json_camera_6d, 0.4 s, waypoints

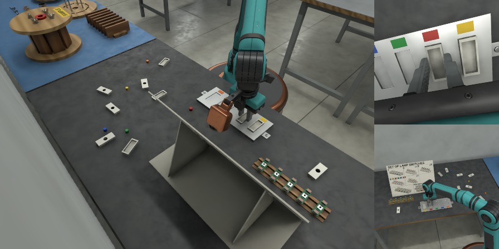R 207 -33 853, 14 58 80, 66 55 -51, 25. Base. Camera 636, -1 -67 -74
{"arm": {"position": [0.207, -0.033, 0.853], "rotation": [0.738, -0.603, 0.302, 0.660, 0.550, -0.512], "gripper": 0.025}, "base": [0.000, 0.000, 0.000]}

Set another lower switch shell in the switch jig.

{"arm": {"position": [0.207, -0.037, 0.848], "rotation": [0.738, -0.602, 0.304, 0.660, 0.552, -0.509], "gripper": 0.038}, "base": [0.000, 0.000, 0.000]}
